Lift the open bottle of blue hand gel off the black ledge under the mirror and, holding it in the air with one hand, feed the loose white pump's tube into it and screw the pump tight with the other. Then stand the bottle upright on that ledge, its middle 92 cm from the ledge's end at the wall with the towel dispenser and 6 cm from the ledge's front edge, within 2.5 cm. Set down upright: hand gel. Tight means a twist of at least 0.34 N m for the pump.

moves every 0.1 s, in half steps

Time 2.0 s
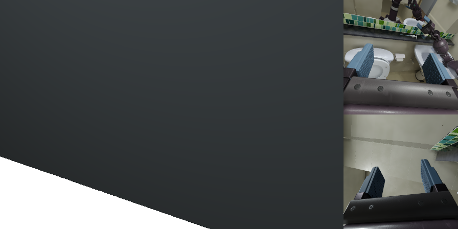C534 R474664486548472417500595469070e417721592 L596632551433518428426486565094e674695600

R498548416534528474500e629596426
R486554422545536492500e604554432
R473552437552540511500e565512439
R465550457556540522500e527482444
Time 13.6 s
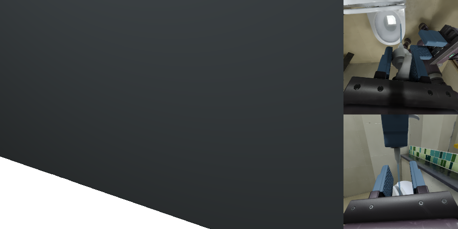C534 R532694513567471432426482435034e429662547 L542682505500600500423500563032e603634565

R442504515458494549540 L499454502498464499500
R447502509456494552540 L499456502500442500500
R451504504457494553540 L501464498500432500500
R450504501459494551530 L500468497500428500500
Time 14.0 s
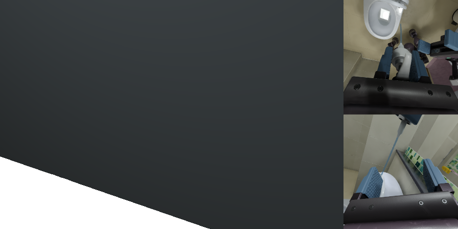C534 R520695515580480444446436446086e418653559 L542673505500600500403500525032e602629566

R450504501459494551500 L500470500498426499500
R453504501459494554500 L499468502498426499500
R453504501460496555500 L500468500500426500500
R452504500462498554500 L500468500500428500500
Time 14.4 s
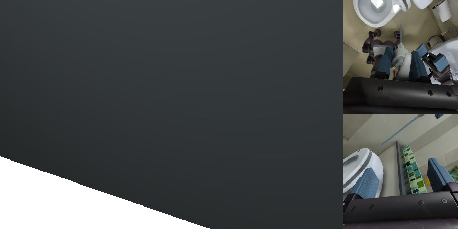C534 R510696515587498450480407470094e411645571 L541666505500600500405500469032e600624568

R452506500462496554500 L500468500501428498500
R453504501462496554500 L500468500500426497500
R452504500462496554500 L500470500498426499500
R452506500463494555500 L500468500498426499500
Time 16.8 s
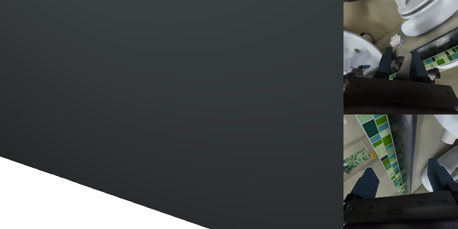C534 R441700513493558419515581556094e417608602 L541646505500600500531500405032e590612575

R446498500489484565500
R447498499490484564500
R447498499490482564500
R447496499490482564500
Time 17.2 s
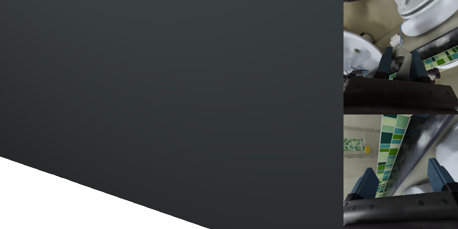C534 R429699513479543412466581548094e419607599 L541646505500600500531500405032e590612575

R448494497490484564500
R450496498491486565500
R449496500491486565500
R450496498491484565500
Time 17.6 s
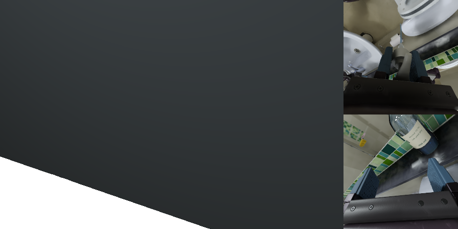C534 R418698512473525407426557536094e419609595 L541646505500600500531500405032e591612575

R450496498491486565500
R453496501491486565500
R457496499491488559500
R463496498491490552500
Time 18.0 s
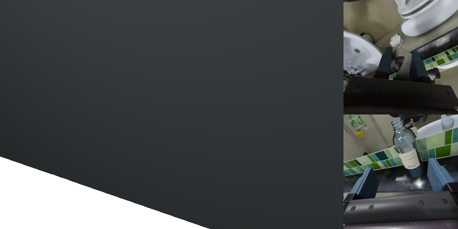C534 R408697512476506403405518525094e418613590 L541646505500600500531500405032e591612575

R470496499495492542500
R479498501496494530500
R489498501497496516500
hold
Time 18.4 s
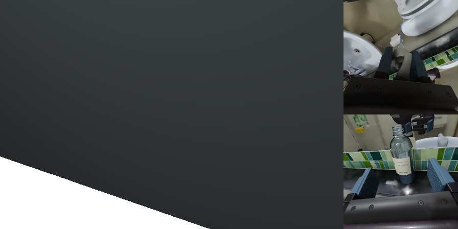C534 R404697512479500402402500521094e417616589 L541646505500600500531500405032e590612575

hold
R499500494500500500500
R494506472
R489510447
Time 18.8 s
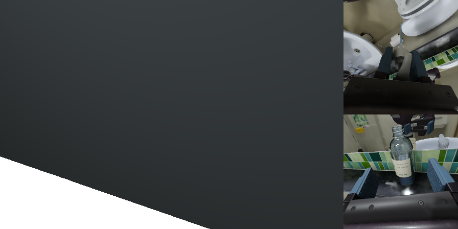C534 R403697508479500402402500521094e416617588 L541646505500600500531500405032e590612575

R486514432
R485512429
R486512435
R488510442
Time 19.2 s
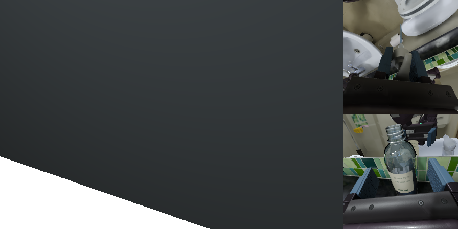C534 R400700493480499402402500520094e411626586 L541646505500600500531500405032e591612575

R489508453
R492506462
R494506472
R498504480
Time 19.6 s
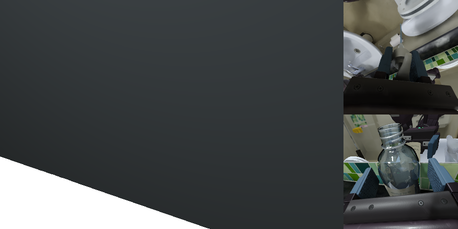C534 R398702485480500402402500520094e409633584 L541646505500600500531500405032e590612575

R497502487
R498502490
hold
hold
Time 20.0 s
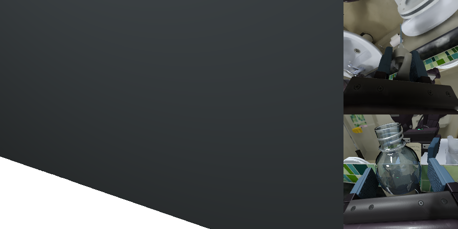C534 R398702483480500402402500520094e408635584 L541646505500600500531500405032e590612575

R500500500500500500462
hold
hold
hold
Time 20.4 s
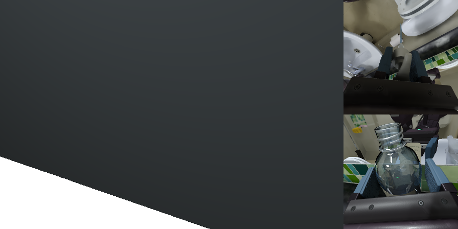C534 R398702483480500402402500520077e408635584 L541646505500600500531500405032e590612575

hold
hold
hold
hold
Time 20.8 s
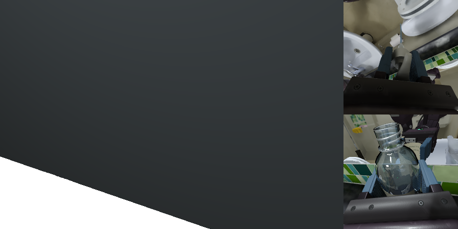C534 R398702483480500402402500520061e408635584 L541646505500600500531500405032e590612575

R502498501500500500492
R508486512
R520472523
R541470525500496500500
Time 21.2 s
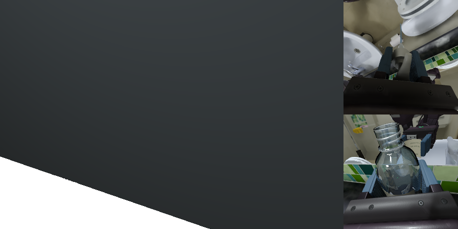C534 R401698487480500402402500520061e410630585 L541646505500600500531500405032e590613575

R565478521500490500500
R588492515500484500504
R605500510500480500500
R613504509500480500500
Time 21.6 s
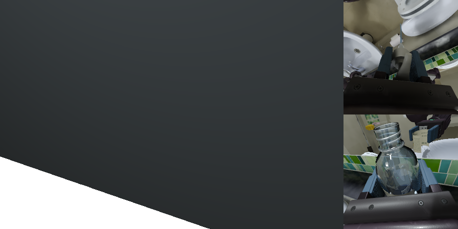C534 R421697490492500400400500508061e411626586 L541646505500600500531500405032e590613575

R615506510500478500500
R615506510500478500500
R615506510500478500500
R615508510500478500500
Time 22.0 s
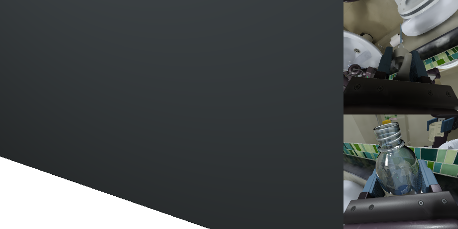C534 R446698492508500400400500492061e410630584 L541646505500600500531500405032e590612575

R615508510500478500500
R615510510500478500500
R615510510500478500500
R615512510500478500500
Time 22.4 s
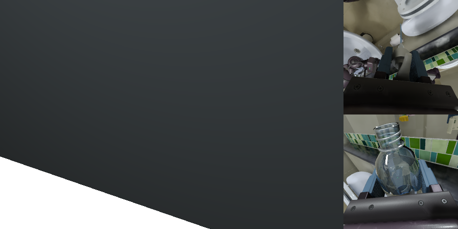C534 R472700495523500403403500477061e407642580 L541646505500600500531500405032e590612575

R615514510500480500500
R614514512500480500500
R615516513500478500500
R615516513500478500500e522588456
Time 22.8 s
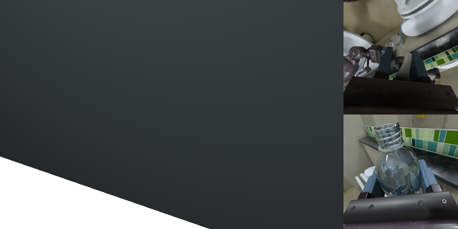C534 R497703497538500408408500462061e407663573 L541646505500600500531500405032e590612575

R614518512500478500500
R612520511502478501500
R606520511502480501500
R598516512500482500500
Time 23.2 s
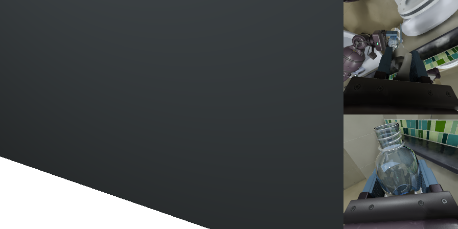C534 R521706500552500415415500448061e415681563 L541646505500600500531500405032e591613575

R591516512500484500500
R579514510500484500500
R568512508500486500500
R556508507500490500500
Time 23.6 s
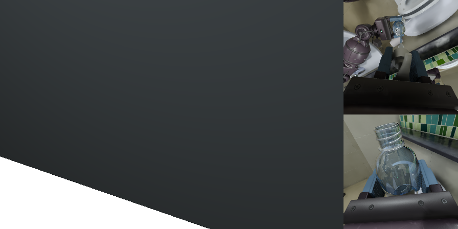C534 R537709502561499421421499439061e425692556 L541646505500600500531500405032e591613575

R549508506502492501500
R537508504502492501500
R527504504501494498500e518506487
R513502503
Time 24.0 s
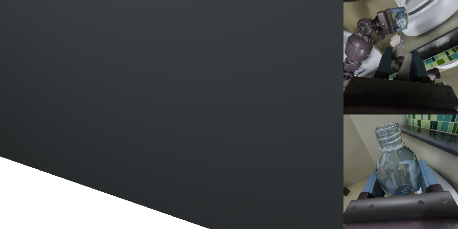C534 R545710503565500424424500435061e430696552 L541646505500600500531500405032e591613575

R504500501
hold
hold
L501512496
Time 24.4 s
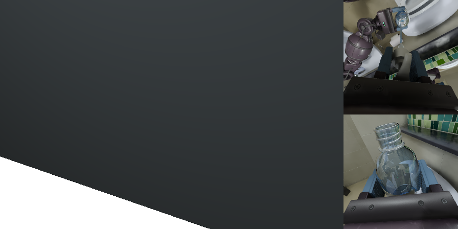C534 R545710503565500424424500435061e431696552 L541647505500600500531500405032e591613575

L501526493
L501538493
L501548496e510506498
L503558500e517508495
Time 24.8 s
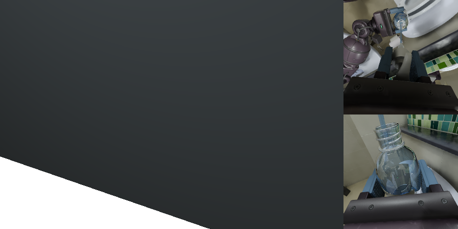C534 R545710503564500424424500436061e431696552 L542656504500600500531500405032e592615573

L503564503e520512491
L503570500
L501570498
L502560501
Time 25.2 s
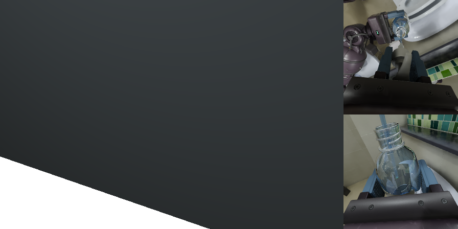C534 R545711502564500424424500436061e431696552 L542671503500600501531500405032e595619571

L502550504
L502544501
L500540500
L500532500
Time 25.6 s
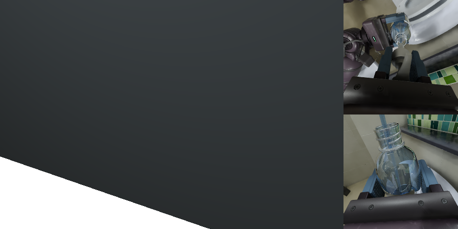C534 R545711503564500424424500436061e431696552 L542680504500600500531500405032e597622569

L500522503
L500512500
hold
L500500500
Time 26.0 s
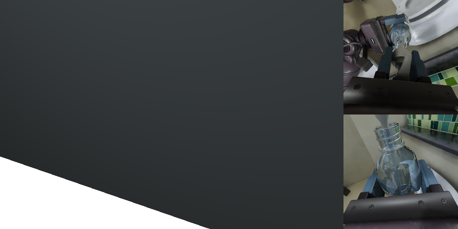C534 R545711503564500424424500436061e431696552 L542683504500600500531500405032e597623569

hold
hold
L498504499
L497508500
